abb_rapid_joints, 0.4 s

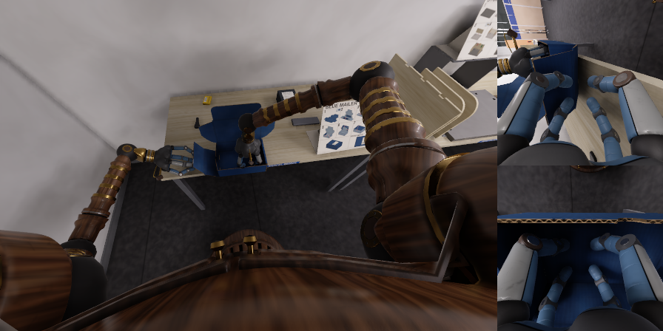R joints 29 86 -121 106 76 -61 37, 584 -79 21, 1 0 -100, 72 70 0, 59, tips 0 -40 179, 40 -1 179, 0 39 179, -40 3 179. L joints 78 42 -91 90 103 -80 -40, 584 215 60, -2 -88 -47, -70 35 -62, 45, tips 0 33 179, 32 0 179, 0 -32 179, -32 0 179. Torso joints 364. Base. Camera 98 -7 812, 49 -8 -87, -15 -99 0
T_ROB_R: MoveAbsJ [29.1,86.4,-121.4,105.7,76.3,-61.0,37.1], vmax, fine, tool0;
T_ROB_R: g_MoveTo 58.9;
T_ROB_R: Set_thumb [0.0,-39.6,178.6];
T_ROB_R: Set_index [39.6,-1.0,178.6];
T_ROB_R: Set_middle [-0.2,38.9,178.8];
T_ROB_R: Set_ring [-40.3,3.4,178.8];
T_ROB_L: MoveAbsJ [78.4,41.9,-90.9,90.4,103.2,-80.2,-40.1], vmax, fine, tool0;
T_ROB_L: g_MoveTo 44.7;
T_ROB_L: Set_thumb [0.0,32.5,178.8];
T_ROB_L: Set_index [32.2,0.0,178.8];
T_ROB_L: Set_middle [-0.2,-31.8,178.5];
T_ROB_L: Set_ring [-32.1,0.0,178.8];
Set_torso [364.1];
Set_base [0.0,0.0,0.0];

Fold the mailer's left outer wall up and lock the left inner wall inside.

T_ROB_R: MoveAbsJ [28.8,85.3,-122.2,104.5,75.8,-60.5,37.0], vmax, fine, tool0;
T_ROB_R: g_MoveTo 67.6;
T_ROB_R: Set_thumb [0.0,-41.8,179.7];
T_ROB_R: Set_index [40.6,3.0,180.6];
T_ROB_R: Set_middle [0.9,46.1,181.5];
T_ROB_R: Set_ring [-44.1,-5.8,181.0];
T_ROB_L: MoveAbsJ [75.3,43.2,-93.0,99.7,97.2,-74.6,-28.5], vmax, fine, tool0;
T_ROB_L: g_MoveTo 45.0;
T_ROB_L: Set_thumb [0.0,32.6,178.7];
T_ROB_L: Set_index [32.6,0.0,179.0];
T_ROB_L: Set_middle [-0.2,-31.8,178.8];
T_ROB_L: Set_ring [-32.5,0.0,179.0];
Set_torso [362.9];
